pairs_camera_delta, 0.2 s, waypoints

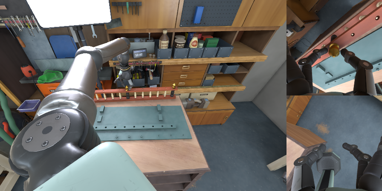R 493 298 383, 33 48 81, 66 50 -56, 40, tips 0 -30 145, 23 102 129, 0 28 147, -23 103 129. L -121 -63 910, 0 74 68, 78 42 -46, 30, tips 0 25 145, 23 -102 129, 0 -23 146, -23 -103 129. Base. Head 48 42. Camera 698, 0 -74 -67

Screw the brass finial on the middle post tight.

R: position x=+0 y=+0 z=+0 grip=+1 thumb thumb_x=+0 thumb_y=+0 thumb_z=+0 index index_x=+0 index_y=+0 index_z=+0 middle middle_x=+0 middle_y=+1 middle_z=+0 ring ring_x=+0 ring_y=+0 ring_z=+0 | L: position x=-1 y=+0 z=+0 rotation rx=-0.1 ry=+0.5 rz=+0.5 grip=-7 thumb thumb_x=+0 thumb_y=-4 thumb_z=+0 index index_x=+0 index_y=+0 index_z=+1 middle middle_x=+0 middle_y=+4 middle_z=+0 ring ring_x=+0 ring_y=+0 ring_z=+0 | base forward=+0 left=+0 turn_left=+0.0
